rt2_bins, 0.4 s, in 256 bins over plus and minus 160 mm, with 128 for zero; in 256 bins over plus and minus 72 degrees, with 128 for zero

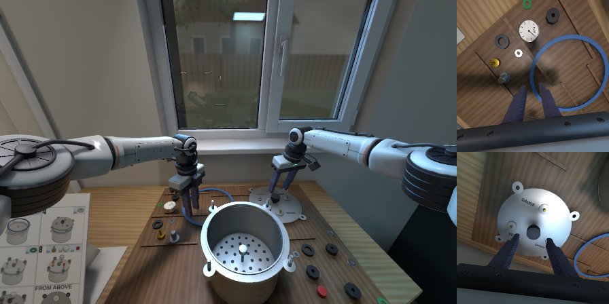R 679 -267 105, 21 9 -97, -26 97 3, 64. L 604 91 85, 0 0 -100, 86 -50 0, 30. Base. Camera 162 -7 513, 91 -7 -41, -8 -100 0

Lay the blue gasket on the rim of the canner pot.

0 128 128 128 128 128 128 127 128 128 116 128 128 128 194 128 128 128
